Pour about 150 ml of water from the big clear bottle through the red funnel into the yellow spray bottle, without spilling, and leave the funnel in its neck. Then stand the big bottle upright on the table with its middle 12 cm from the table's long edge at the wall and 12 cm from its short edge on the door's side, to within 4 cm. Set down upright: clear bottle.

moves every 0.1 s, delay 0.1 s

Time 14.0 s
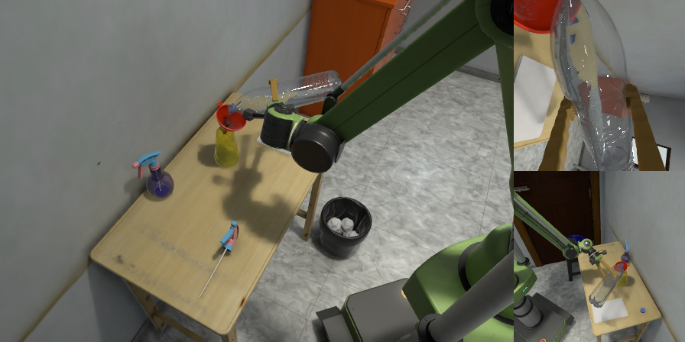C551 R512682465503542591480411542076e584552362

hold
hold
hold
hold
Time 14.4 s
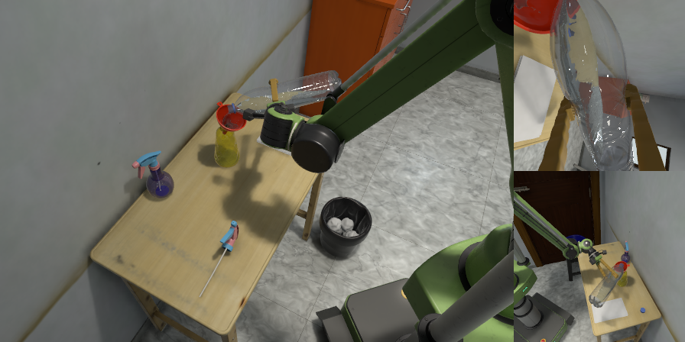C551 R512682465503542591480411542076e584552362

hold
R500497499
R500497499500500499500
hold
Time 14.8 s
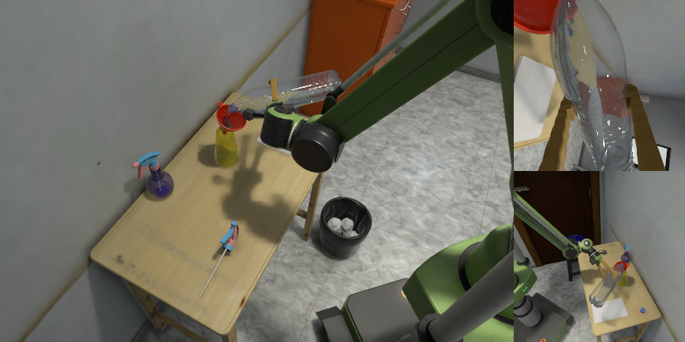C551 R512681465503542591480411542076e584552362

hold
hold
hold
hold
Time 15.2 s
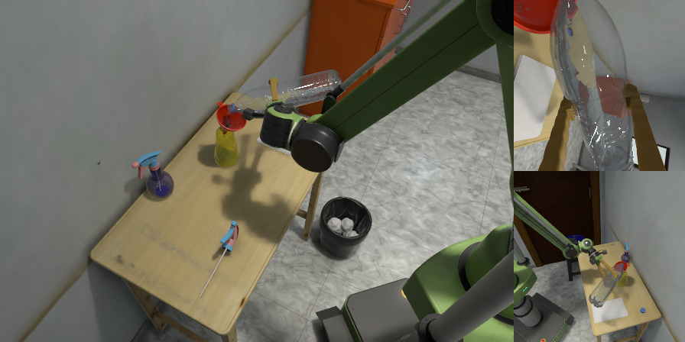C551 R512681465503542591480411542076e584552362

hold
hold
hold
hold
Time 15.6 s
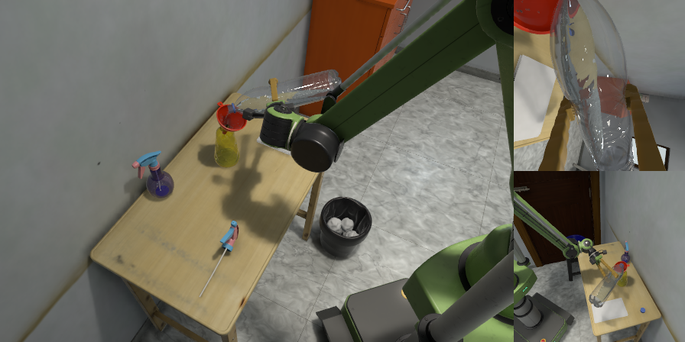C551 R512681465503542591480411542076e584552362

hold
hold
hold
hold
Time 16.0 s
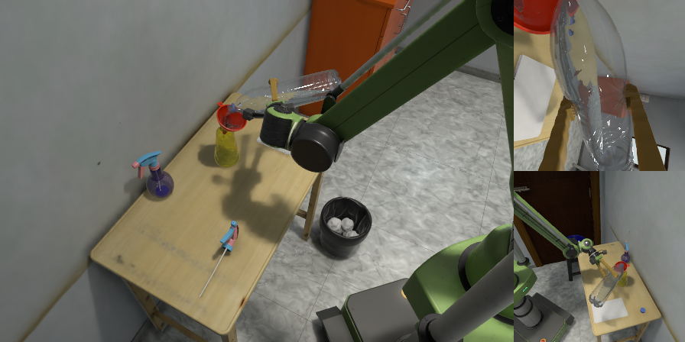C551 R512681465503542591480411542076e584552362

hold
hold
R501498498501500499500
hold
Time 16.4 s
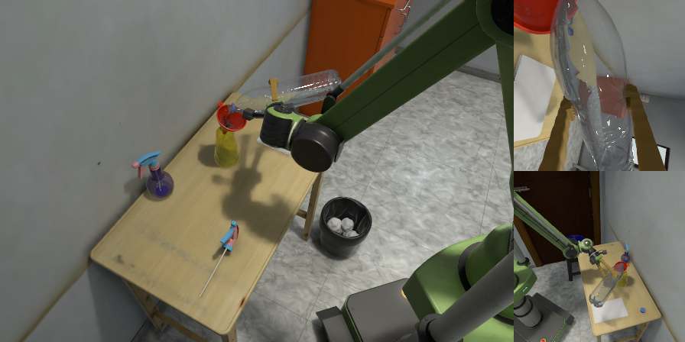C551 R512681465503542591479411542076e584552362

R500498498
hold
hold
R500498499
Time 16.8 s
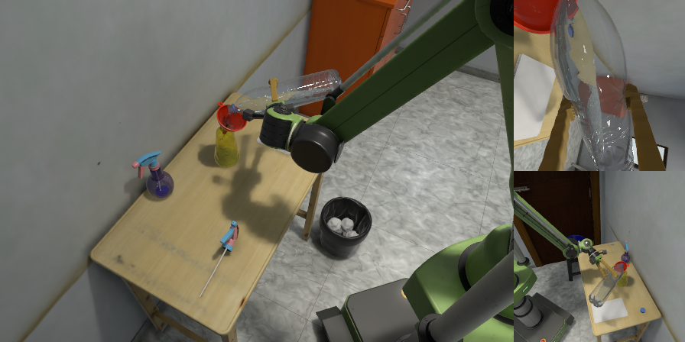C551 R512681465503541591479411541076e584552362

hold
hold
hold
hold
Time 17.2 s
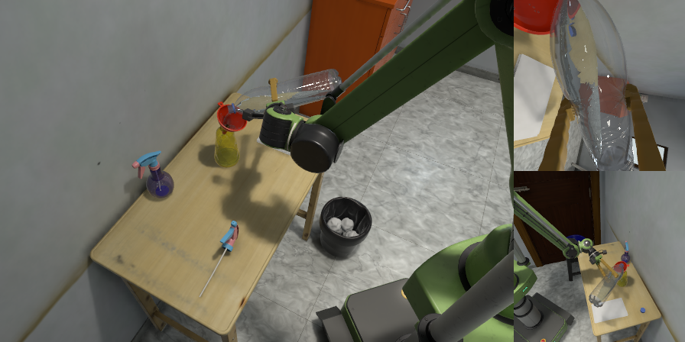C551 R512681465503541591479411541076e584552362

hold
hold
hold
hold
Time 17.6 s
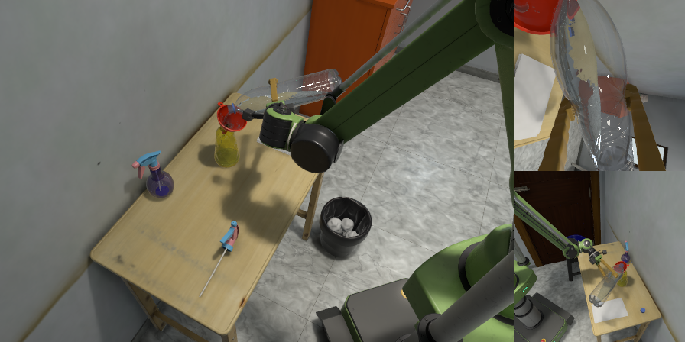C551 R512681465503541591479411541076e584552362

hold
hold
hold
hold
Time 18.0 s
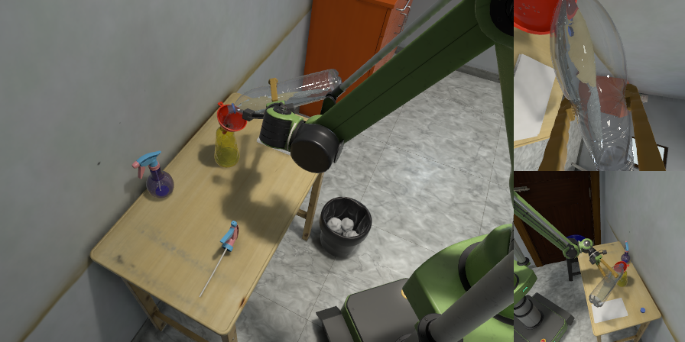C551 R512681465503541591479411541076e584552362

hold
hold
hold
hold
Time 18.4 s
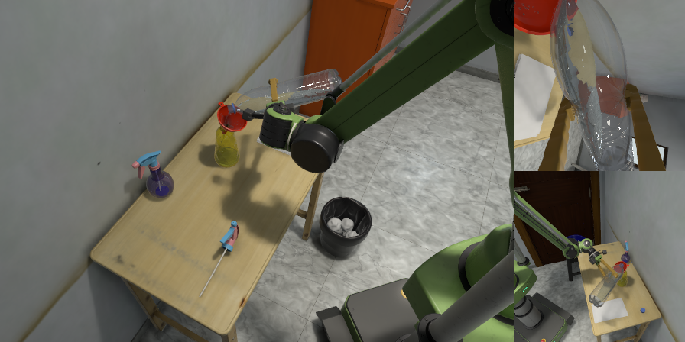C551 R512681465503541591479411541076e584552362

hold
R500498498500500499500
hold
hold
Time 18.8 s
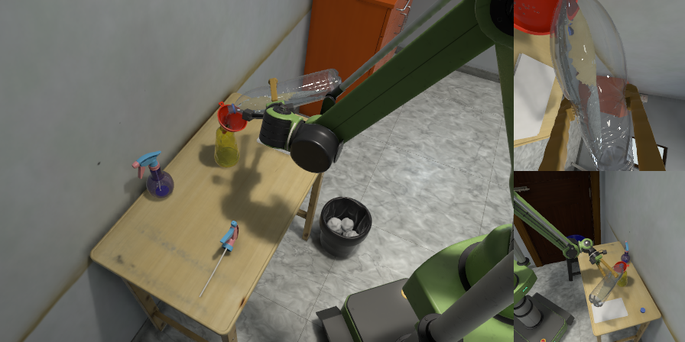C551 R512681465504541591478412541076e584552361

hold
R500498499
hold
hold
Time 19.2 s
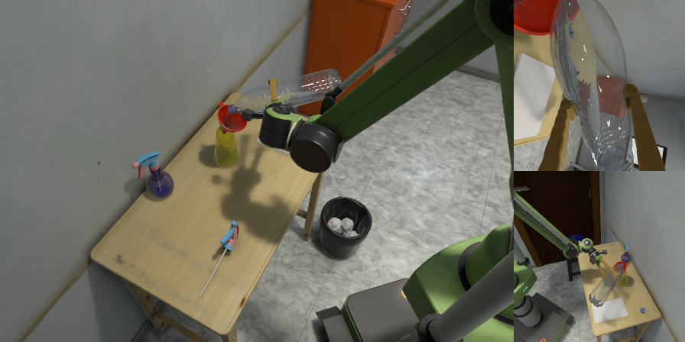C551 R512681465504541591478412541076e584552361

hold
hold
hold
hold
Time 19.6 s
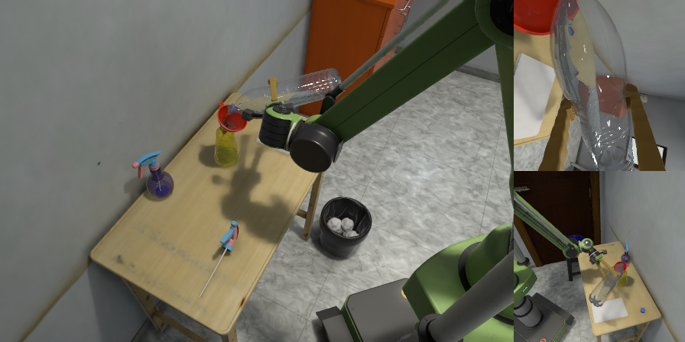C551 R512681465504541591478412541076e584552361

hold
hold
hold
hold
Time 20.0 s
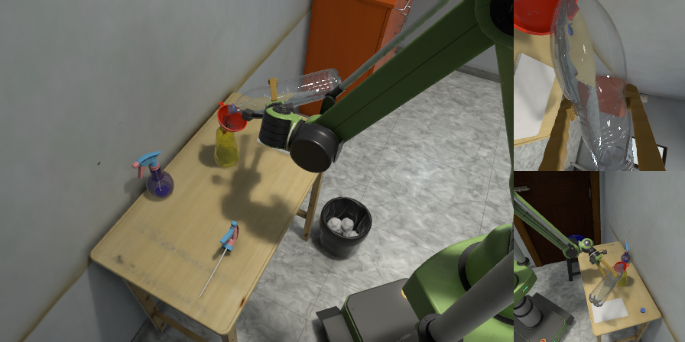C551 R512681465504541591478412541076e584552361

hold
hold
hold
hold
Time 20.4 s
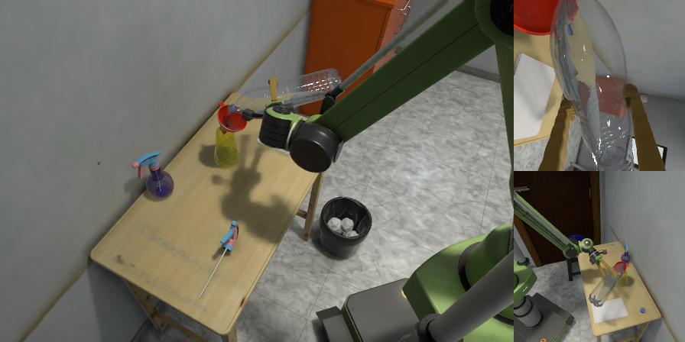C551 R512681465504541591478412541076e584552361

hold
hold
hold
hold
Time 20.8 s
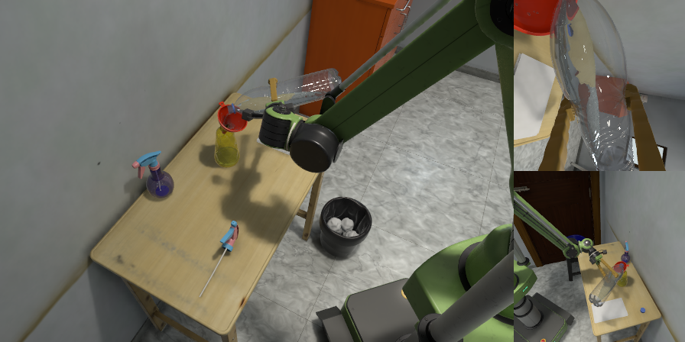C551 R512681465504541591478412541076e584552361

hold
hold
hold
R501497499501500499500
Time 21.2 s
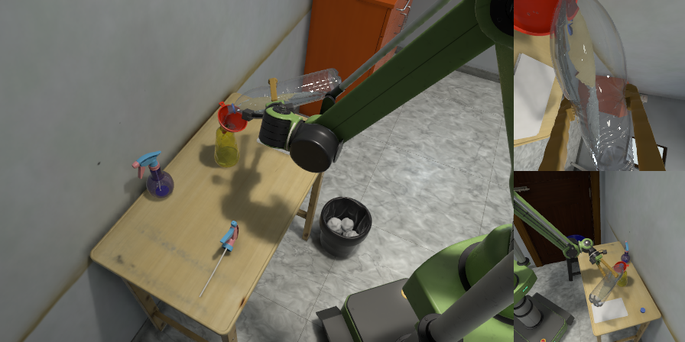C551 R512681465504541591478412541076e584552361

hold
R500498498
R500499498
hold
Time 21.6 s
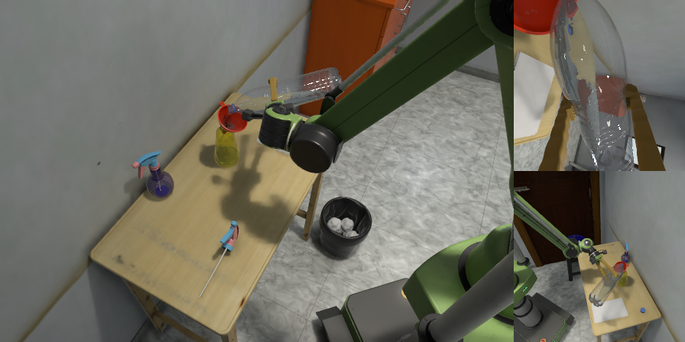C551 R512681465504541591477411540076e584552361

hold
hold
hold
hold
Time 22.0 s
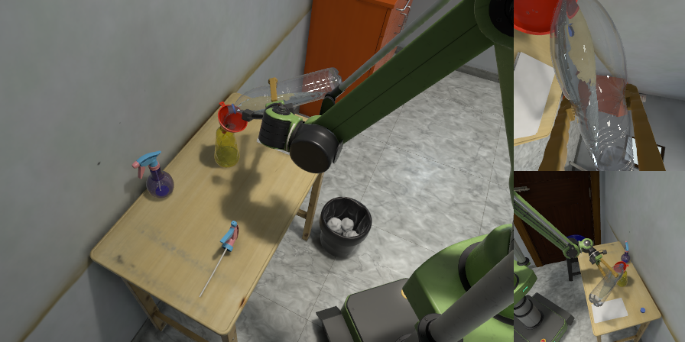C551 R512681465504541591477411540076e584553361

hold
hold
hold
hold
